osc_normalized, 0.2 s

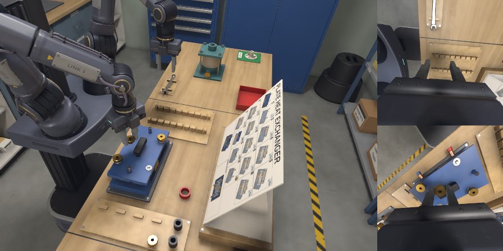R 362 -211 142, 1 -1 -100, 49 87 -1, 29. L 371 155 202, 0 0 -100, 100 0 0, 50. Base. Camera 668 -753 756, -15 72 -67, 97 24 4

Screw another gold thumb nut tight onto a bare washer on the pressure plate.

[-0.076, 0.222, -0.005, 0.002, 0.007, 0.645, 1.00, 0.000, 0.000, 0.000, 0.000, 0.000, 0.000, 0.09, 0.000, 0.000, 0.000]
